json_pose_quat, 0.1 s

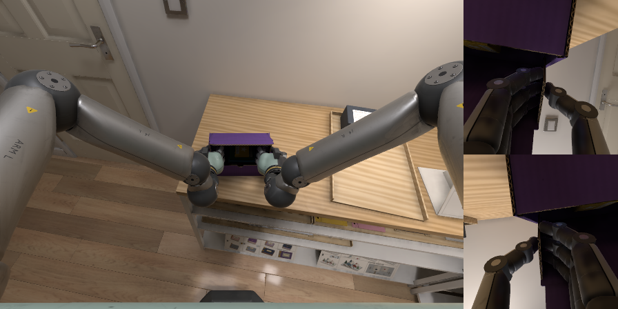R 602 -127 908, 90 -3 -43, 6 100 5, 0, tips 0 -9 145, 23 7 147, 0 6 146, -23 6 146. L 605 70 911, 91 -1 -42, -3 100 -8, 0, tips 0 10 145, 23 -5 146, 0 -5 147, -23 -7 146. Base. Head 0 53. Camera 130 0 1507, 60 0 -80, 0 -100 0
{"right": {"position": [0.602, -0.127, 0.908], "rotation": [0.536, 0.041, 0.843, 0.006], "gripper": 0.000, "thumb": [0.000, -0.009, 0.145], "index": [0.023, 0.007, 0.147], "middle": [0.000, 0.006, 0.146], "ring": [-0.023, 0.006, 0.146]}, "left": {"position": [0.605, 0.070, 0.911], "rotation": [0.540, -0.034, 0.841, -0.025], "gripper": 0.000, "thumb": [0.000, 0.010, 0.145], "index": [0.023, -0.005, 0.146], "middle": [0.000, -0.005, 0.147], "ring": [-0.023, -0.007, 0.146]}, "base": [0.000, 0.000, 0.000], "head": [0.000, 0.920]}

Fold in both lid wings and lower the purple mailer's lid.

{"right": {"position": [0.603, -0.128, 0.908], "rotation": [0.540, 0.038, 0.841, 0.005], "thumb": [0.000, 0.007, 0.136], "index": [0.023, -0.002, 0.143], "middle": [0.000, -0.002, 0.143], "ring": [-0.023, 0.000, 0.143]}, "left": {"position": [0.605, 0.070, 0.909], "rotation": [0.539, -0.032, 0.841, -0.022], "thumb": [0.000, -0.006, 0.137], "index": [0.023, 0.001, 0.143], "middle": [0.000, 0.004, 0.143], "ring": [-0.023, 0.000, 0.142]}, "head": [0.003, 0.920]}
